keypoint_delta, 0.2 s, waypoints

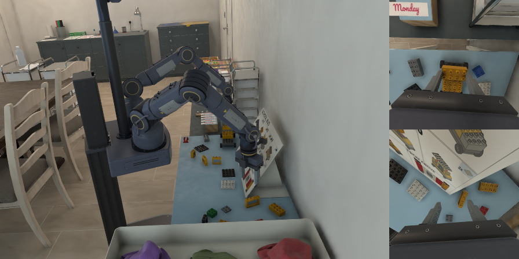R 181 763 1118, 4 100 4, 69 1 -73, 64. L 146 790 1745, 0 100 0, 100 0 -8, 57. Base. Camera 883, -3 42 91, 100 7 0

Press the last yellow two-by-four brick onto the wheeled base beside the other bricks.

R533517458507501503498500496 L500500500489500500511500499 B500500500
